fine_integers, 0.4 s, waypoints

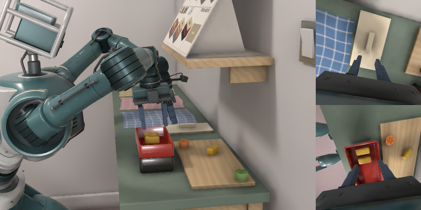R 383 -92 914, 9 0 -100, 100 0 9, 57. L 494 162 850, 25 -1 -97, -5 -100 0, 39. Base. Camera 193 -1305 1281, 16 96 -24, 99 -17 -2
38259,-9242,91368,21762,21798,933,5684,49415,16200,85022,31090,-714,3988,3946,0,0,0

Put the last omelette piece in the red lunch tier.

44755,-10424,91979,17408,21332,3969,5941,49422,16202,85017,31088,-714,3986,3946,-21,4,0
